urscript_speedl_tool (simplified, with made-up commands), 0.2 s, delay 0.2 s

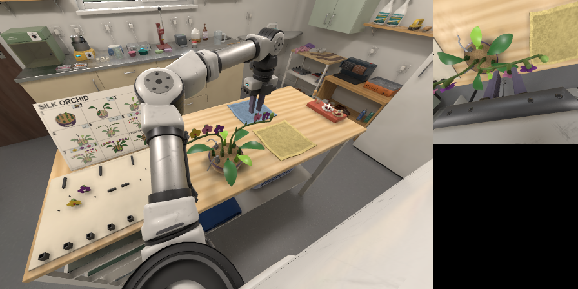R 150 350 537, -2 100 -3, 90 3 44, 25. Base. Camera 605, 0 72 70, 100 0 0

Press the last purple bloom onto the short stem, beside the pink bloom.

speedl(in_tool([0.042, -0.283, 0.019, 0.00, 0.00, 0.00]), a=5)
rq_move(197)
set_base([0.000, 0.000, 0.00])
